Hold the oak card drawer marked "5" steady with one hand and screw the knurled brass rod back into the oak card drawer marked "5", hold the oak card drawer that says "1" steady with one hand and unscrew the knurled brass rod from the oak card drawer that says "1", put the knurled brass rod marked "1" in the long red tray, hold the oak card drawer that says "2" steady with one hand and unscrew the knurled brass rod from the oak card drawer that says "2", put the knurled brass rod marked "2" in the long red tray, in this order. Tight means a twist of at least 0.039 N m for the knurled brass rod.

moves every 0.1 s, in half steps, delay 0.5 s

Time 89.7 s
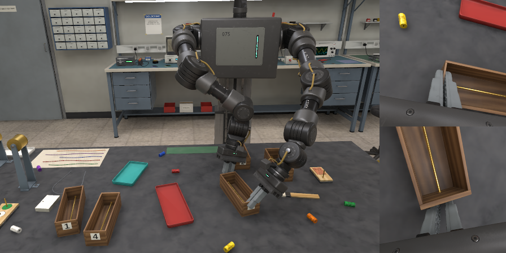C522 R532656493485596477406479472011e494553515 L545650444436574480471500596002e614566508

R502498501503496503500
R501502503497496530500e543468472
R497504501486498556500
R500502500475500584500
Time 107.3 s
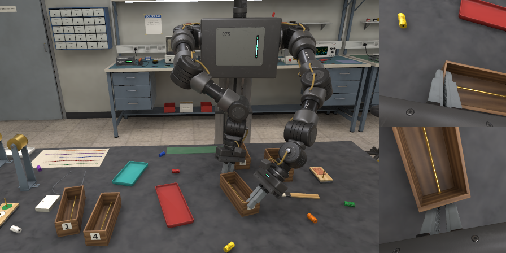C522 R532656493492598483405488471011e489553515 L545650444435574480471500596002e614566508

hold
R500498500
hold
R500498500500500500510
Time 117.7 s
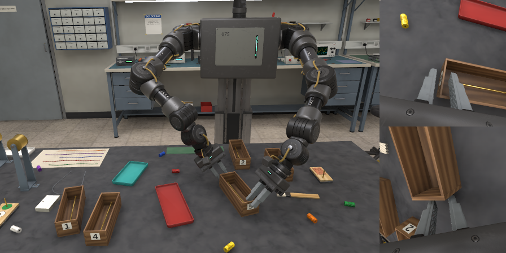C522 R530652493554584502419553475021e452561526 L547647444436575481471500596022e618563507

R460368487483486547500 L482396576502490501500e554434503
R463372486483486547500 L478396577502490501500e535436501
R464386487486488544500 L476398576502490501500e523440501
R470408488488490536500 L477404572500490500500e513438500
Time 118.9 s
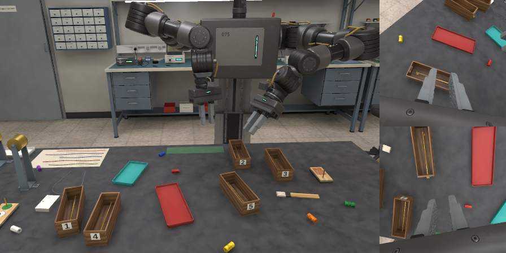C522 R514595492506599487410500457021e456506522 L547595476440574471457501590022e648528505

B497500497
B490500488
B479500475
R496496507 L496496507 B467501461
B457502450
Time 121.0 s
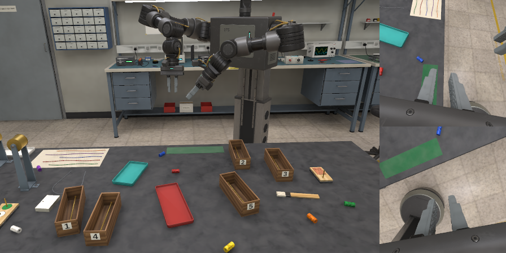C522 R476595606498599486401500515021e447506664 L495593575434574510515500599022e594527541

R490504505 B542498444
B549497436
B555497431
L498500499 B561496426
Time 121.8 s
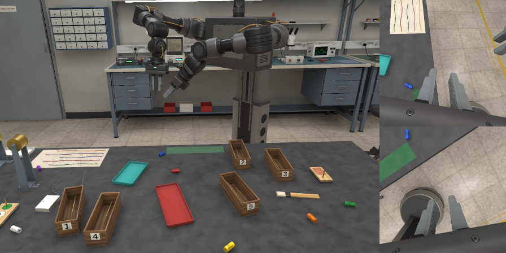C522 R451596613495599487405500532021e432506674 L464594579436574521532500595022e557527528

B555496433
B548497442
R504498499 B540498452
B531498463
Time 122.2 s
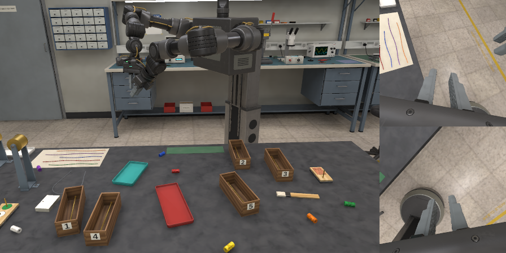C522 R419596625493599488415500552021e414506690 L424594590443574535552500585022e503527520

B521499475
R507496498 L509494499 B511499489
L508496494 B504499501
B505499511
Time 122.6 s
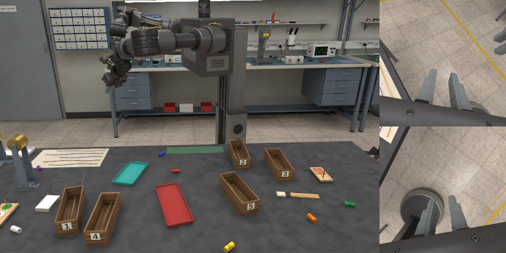C522 R391596646491599490428500570021e399506711 L388594610452574547570500572022e446527525

B510499521
B515500531
R492504498 B520500540
L495502496 B525500548
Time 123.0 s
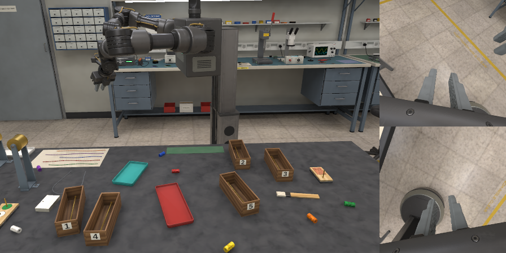C522 R383596653490599491433500574021e397506716 L378594617455575550574500567022e435527527

R502500494 B529501556
B533501565
L503500497 B536502571
R499500497 L501502496 B539502578
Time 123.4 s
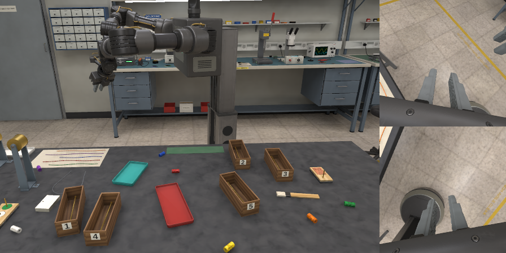C522 R379595642490599490428500569021e386506704 L377594606452574546569500572022e439527519

B541503582
B543503584
B544503585
R503498499 B545504586
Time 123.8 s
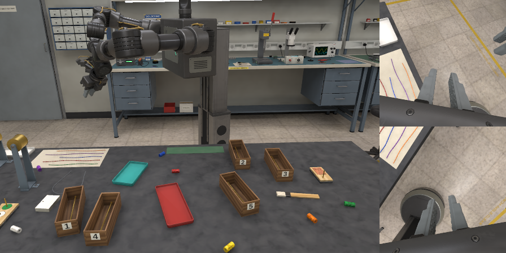C522 R370595620492599489419500559021e370506684 L373594584446574539559500581022e446527507

B543504585
B543504582
B542504578
B540503575
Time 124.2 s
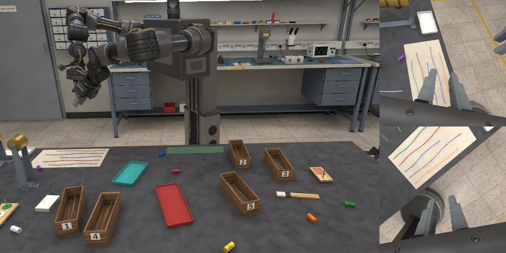C522 R363596576495599487407500536021e345506632 L375594542438574524536500593022e468527485

B536503568
B533503562
L501496504 B530502556
R501498504 B526502546
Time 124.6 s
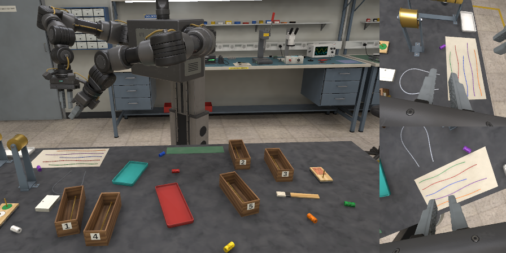C522 R367596534498599486401500512021e336506584 L387594504433574508512500599022e492527472

B521502539
B516501530
L499498504 B512501519
R498498506 B507501511
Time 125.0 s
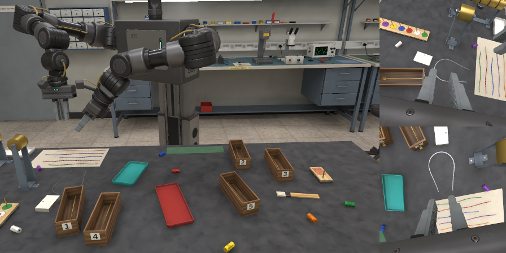C522 R377596504501599486400500493021e336506554 L402594479433574496494500600022e508527467

L496498505
hold
R499498504 L499498504
hold
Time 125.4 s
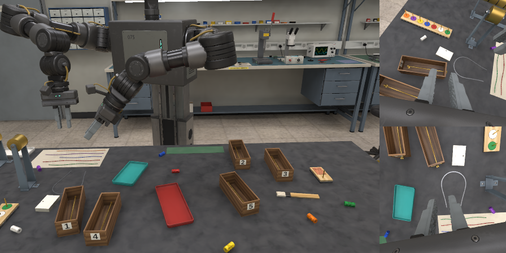C522 R387596486502599487402500481021e340506531 L415594463434574488482500598022e520527465

hold
hold
hold
hold
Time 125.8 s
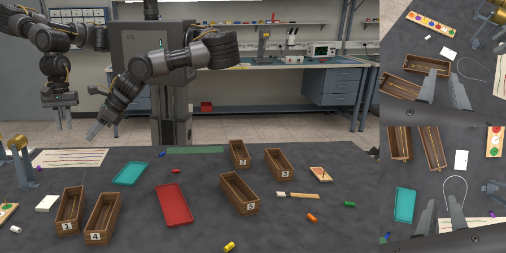C522 R388596483503599486402500480021e340506527 L416594461434574487480500598022e522527464

R501514498 L498510493 B500500500
R502532494 L498526480
R506566487500498500500 L494552458
R508596482 L492576441500498500500
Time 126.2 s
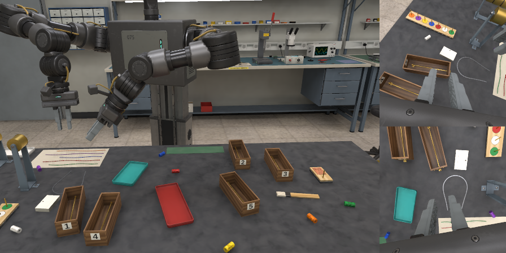C522 R388596483503599486402500480021e340506527 L416594461434574486480500598022e522527464

R509624478 L489598423
R510634476500498500500 L488608414500498500500
R509630478500496500500e527592475 L487614410500496500500
R509616480498496499500 L488612412
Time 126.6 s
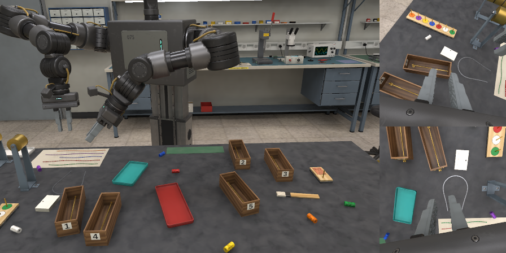C522 R388598483503599486402500480021e340508526 L416596460434574486480500598022e522529464

R507584485 L490604419
R505554491 L490590427
R504524495 L492566447497498501500
L496542467
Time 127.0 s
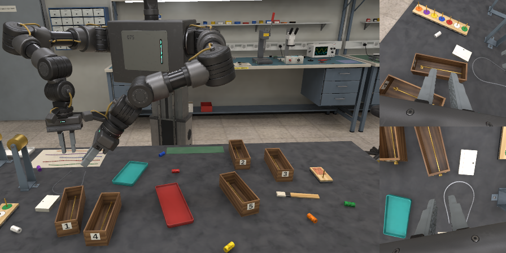C522 R390623478503599487402500478021e345528520 L413616444435574486479500598022e515544465

R500500500 L499518485
hold
hold
hold
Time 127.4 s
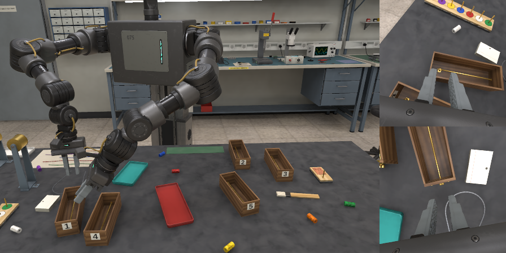C522 R391638476503599487403500477021e349537518 L411635429435575486478499597022e504556468

R498508499502500492500 L490510497
R497520497505500478500 L480522496
R493538496511500459500 L464540493
R490552493513500445500 L453548489501498498500
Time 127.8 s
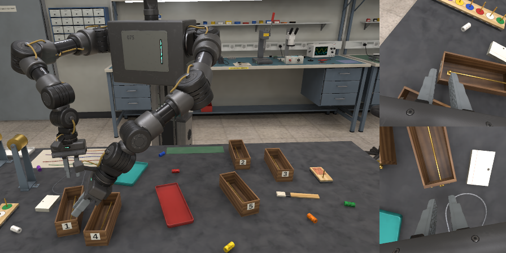C522 R391639476503599486403500477021e348538518 L411639426435574484477500597022e502558469

R495562490511500445500 L456544492
R504562489508500454500 L468530494500500500477
R513548492504500474500 L489516496
R519530493501500490500 L499504497
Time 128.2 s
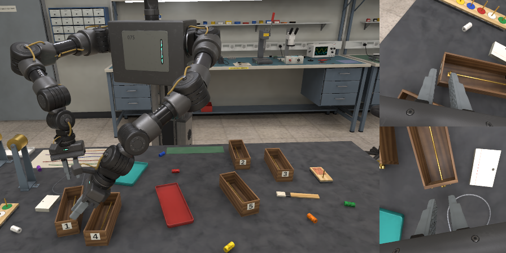C522 R391641475512599489403509477021e346540520 L409642425435574484477500597022e499560470

R514516496
hold
hold
hold
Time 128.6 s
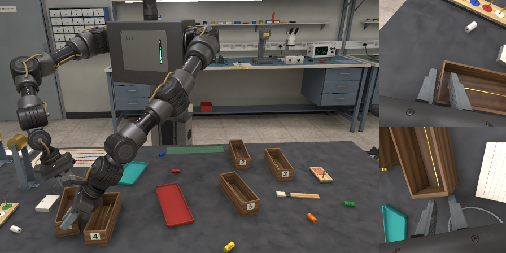C522 R390653473544590496412542479021e342553525 L401650424435574485477500597022e483567478

hold
hold
hold
L500500500
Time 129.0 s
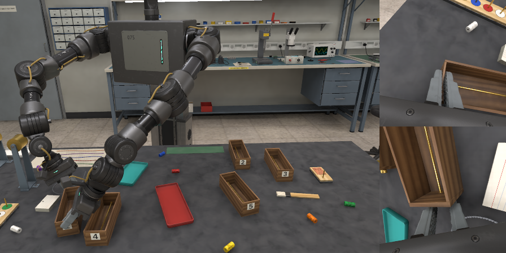C522 R392656473546589496413544479021e344557525 L401650423435574485477500597002e481568479

hold
hold
R499500502500500500479
R497500501
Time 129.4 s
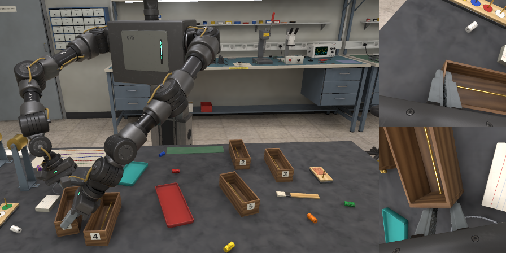C522 R392656473545589496413544479021e344557525 L401650423435574485477500597002e481568479

hold
hold
R500500500499500502500
R500500500499500508500
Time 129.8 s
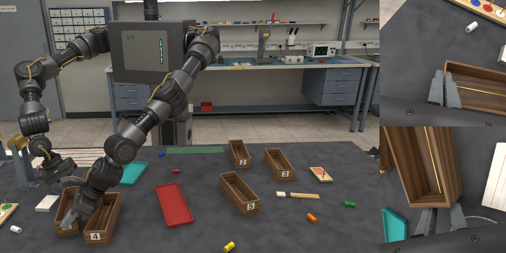C522 R392656473545589496413544479021e344557525 L401650423435574485477500597002e481568479

R500500500493500529500
R499500502487500553500e531462470
R499502502484500577500
R497502501479500592500
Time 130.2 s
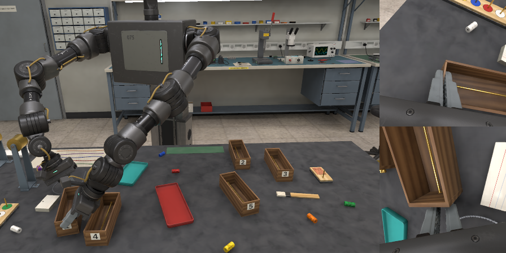C522 R392656473545589496413544479011e344557525 L401650423435574485477500597002e481568479

R496502501477498598500
R496500499477498591500
R499498497484498568500
R500498500489500541511
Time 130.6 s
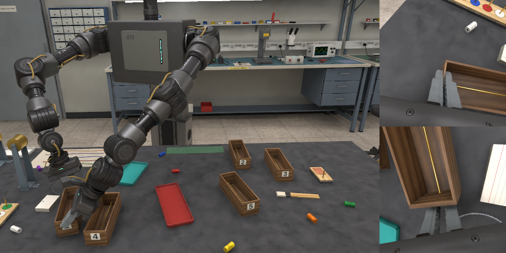C522 R392656473523597491405520477011e346554522 L401650423435574485477500597002e481568479

hold
R497500503500500500500
R499502502509500473500
R502504501515500448500
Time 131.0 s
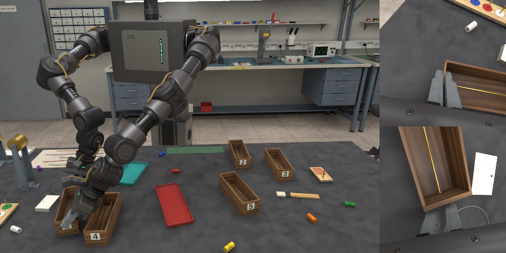C522 R391656473463590477411459479011e373551511 L401650423435574485477500597002e481567479

R500502500519500422500
R501500503522500406500
R502498501523500402500
R503496499522500406500
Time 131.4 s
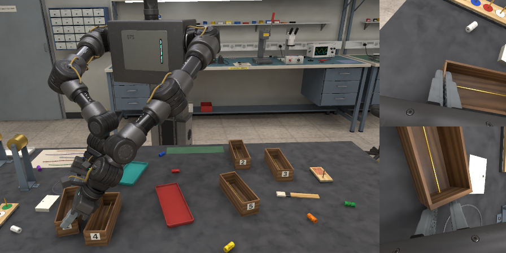C522 R391656473455586475416450480022e384555510 L401650423435574485477500597002e481567479

R505494497514498429500
R503494497508500456478
hold
R500500500500500500500
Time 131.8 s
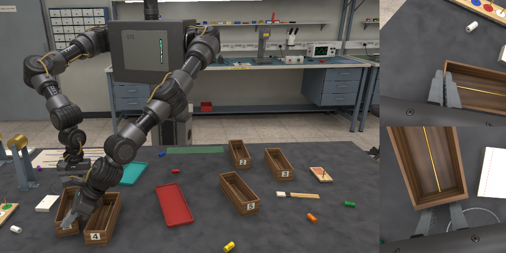C522 R391657473512599490403509477022e352552519 L401650423435574485477500597002e481567479

R500500500492500525500e506476487
R499502502487500553500
R499502502482500576500
R497502501479500592500
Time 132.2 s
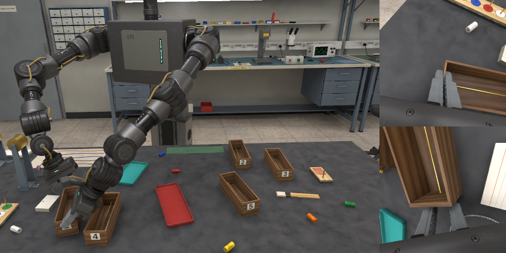C522 R392656473543590496412542479014e345557524 L401650423435574485477500597002e481567479

R496502501477498598500
R496502499479498592500
R498500499484498568500
R500498500489500541510
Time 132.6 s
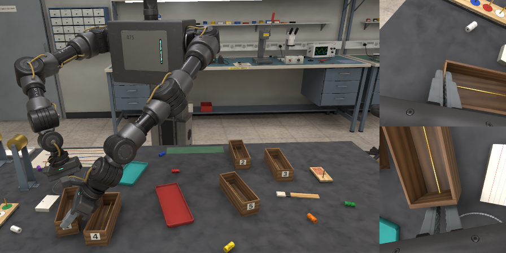C522 R392656473523597491405520478011e347553522 L401650423435574485477500597002e481568479

hold
R497500501501500498500
R499504502509500473500
R501504503515500448500
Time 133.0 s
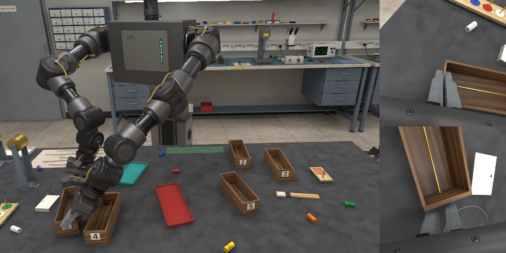C522 R391656473463590477412459479011e373551511 L401650423435574485477500597002e481567479

R499502502518500424500
R502500501522500406500
R503498499523500400500
R505496497522500404500
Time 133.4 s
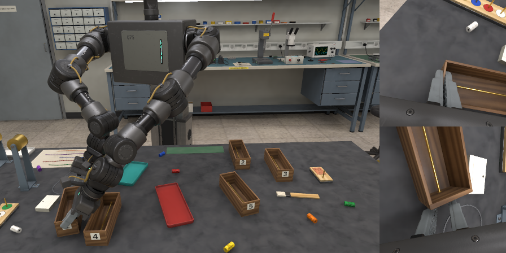C522 R391656473456586475416450480021e384555510 L401650423435574484477500597002e481567479

R504494499515500427500
R503494499508500456479
hold
R502500501500500500500
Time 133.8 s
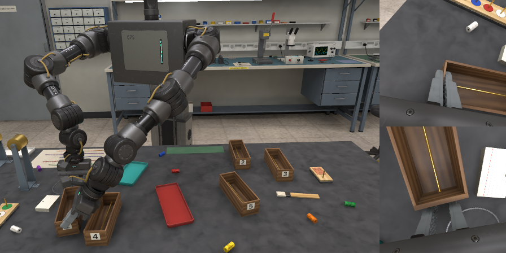C522 R391657473511599489403509477021e352552519 L401650423435574485477500597002e481567479

R500500500494500525500
R500502500488500551500e531462470
R499504502482500576500
R497504501479500592500
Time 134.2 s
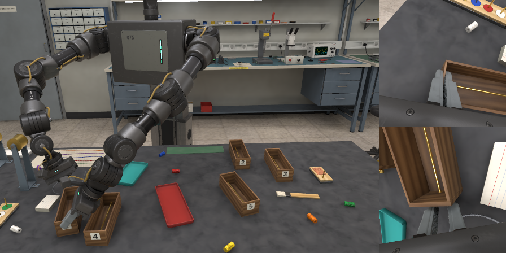C522 R392656473543590496412542479012e344557525 L401650423435574485477500597002e481567479

R496504501477498598500
R496502499479498592500
R499500497484498568500
R501500498489498541510
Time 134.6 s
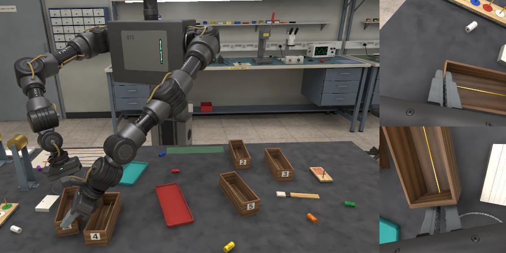C522 R392656473523597491405521478011e346554522 L401650423435574485477500597002e481568479

hold
R497500501501500498500
R497502501509500473500
R499502502515500448500
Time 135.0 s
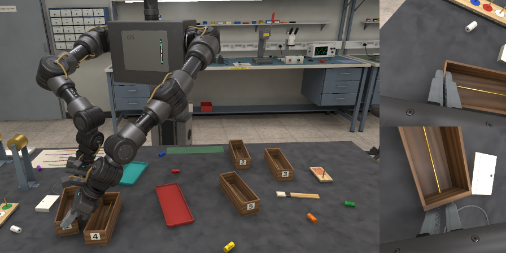C522 R391656473460588476413455479011e380553510 L401650423435574485477500597002e481567479

R499502502519500422500
R503500503522500406500
R503498499523500400500
R505496497522500406500
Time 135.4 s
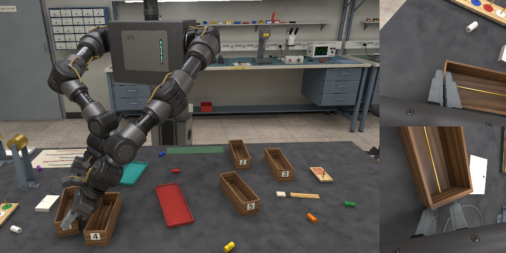C522 R391656473458588476414454479021e381554510 L401650423435574485477500597002e481568479

R503494497514500429500
R503494499508500456479
hold
R502500501500500500500
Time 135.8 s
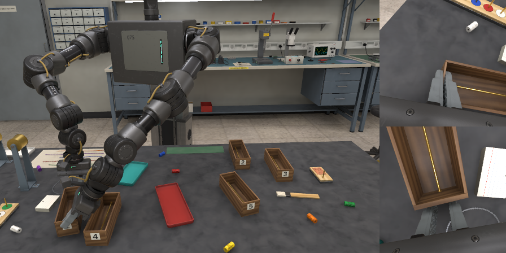C522 R391657473512599489403509477021e352552519 L401650423435574485477500597002e481568479

R500500500493500527500
R500502500487500553500e530464472
R499504502482500576500
R497504501480500590500
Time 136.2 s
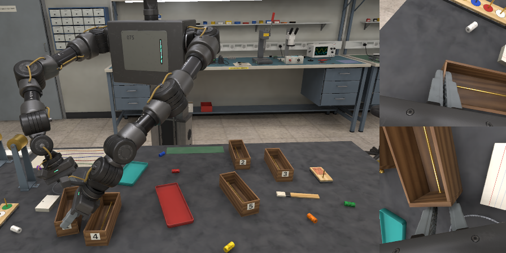C522 R392656473544590496412543479011e344557525 L401650423435574485477500597002e481568479

R496504501478500596500
R496502499478498594500
R499500497484498568500
R501500498489498541500
